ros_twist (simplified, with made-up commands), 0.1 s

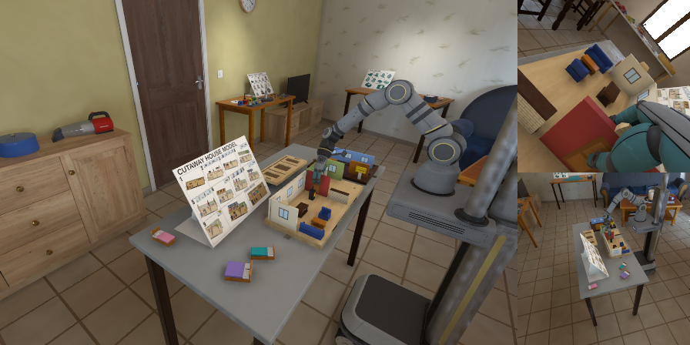R 478 106 69, 2 2 -100, 1 100 2, 4, tips 12 32 105, 19 48 105, 5 48 105. Base. Camera 112 1105 637, 51 -73 -46, -81 -58 2

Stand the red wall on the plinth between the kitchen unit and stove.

twist: {linear: {x: 0.005, y: 0.010, z: -0.019}, angular: {x: 0.00, y: 0.03, z: 0.00}}
gripper: {position: 0.000}
thumb: {thumb_x: 0.000, thumb_y: 0.000, thumb_z: 0.000}
index: {index_x: 0.000, index_y: 0.000, index_z: 0.000}
middle: {middle_x: 0.000, middle_y: 0.000, middle_z: 0.000}
cmd_vel: {linear: {x: 0.000, y: 0.000}, angular: {z: 0.00}}
